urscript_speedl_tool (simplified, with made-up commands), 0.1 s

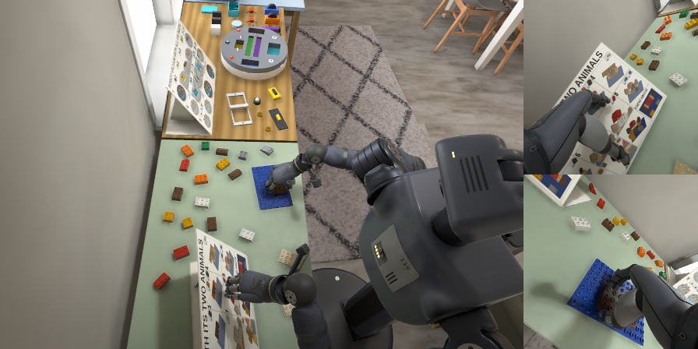R 155 1133 684, -1 100 2, -98 -1 -18, 41, tips 14 18 124, 24 74 125, 6 74 124, -10 43 56, -22 42 51. L 50 956 259, 0 100 0, 94 0 -34, 96, tips 15 12 123, 21 -106 124, 4 -106 125, -13 -107 122, -28 -104 102. Base. Camera 1159, 6 83 55, 100 -8 0

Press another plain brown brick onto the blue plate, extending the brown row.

right: speedl(in_tool([0.001, 0.000, 0.015, 0.00, 0.00, 0.00]), a=5)
right: rq_move(184)
right: set_thumb([0.000, 0.000, 0.000])
right: set_index([0.000, 0.000, 0.000])
right: set_middle([0.000, 0.000, 0.000])
right: set_ring([0.000, 0.000, 0.000])
right: set_little([0.000, 0.000, 0.000])
left: speedl(in_tool([0.000, 0.000, 0.000, 0.00, 0.00, 0.00]), a=5)
left: rq_move(0)
left: set_thumb([0.000, 0.000, 0.000])
left: set_index([0.000, 0.000, 0.000])
left: set_middle([0.000, 0.000, 0.000])
left: set_ring([0.000, 0.000, 0.000])
left: set_little([0.000, 0.000, 0.000])
set_base([0.000, 0.000, 0.00])
